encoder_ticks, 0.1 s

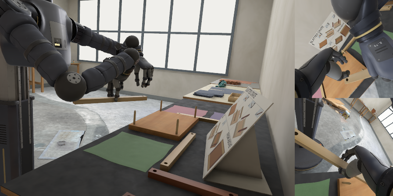R joints 47 13 -58 100 83 -95 -60, 360 43 959, 0 0 -100, -70 71 0, 23, tips 15 27 124, 24 65 125, 7 65 125, -10 43 56, -22 42 51. L joints 67 50 -72 123 58 -67 35, 476 107 1028, 1 0 -100, -79 61 0, 27, tips 15 -23 124, 24 -63 126, 6 -67 125, -9 -40 67, -22 -39 60. Torso joints 762. Base. Camera 632 -918 1160, -12 98 -19, 99 13 8
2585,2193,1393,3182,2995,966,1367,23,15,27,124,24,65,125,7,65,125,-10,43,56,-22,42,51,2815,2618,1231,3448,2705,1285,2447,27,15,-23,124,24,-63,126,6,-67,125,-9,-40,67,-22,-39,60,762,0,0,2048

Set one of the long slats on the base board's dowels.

2586,2191,1393,3179,2996,965,1367,8,16,45,119,23,56,122,6,57,122,-10,43,56,-21,41,52,2815,2619,1231,3446,2707,1287,2445,18,15,-28,124,24,-57,126,6,-62,125,-10,-40,67,-21,-39,60,762,42,2,2105
